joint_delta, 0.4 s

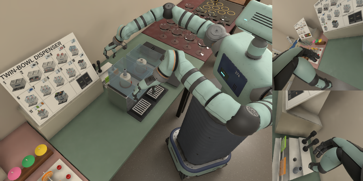R joints 82 81 -93 73 97 -42 43, 604 -492 952, 1 1 -100, 98 -22 0, 23, tips 12 22 104, 20 57 105, 5 57 105. L joints 114 43 -77 92 107 -101 109, 542 18 1162, 1 0 -100, -100 -4 -1, 65, tips 13 0 105, 20 -78 106, 6 -78 105. Torso joints 256. Base. Camera 718 477 1807, -18 -60 -78, -96 28 1

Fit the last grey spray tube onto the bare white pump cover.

R421463505458478587451499t500499500m500499500 L500500500501500500500500t500500500i500500500m500500500 B500500500
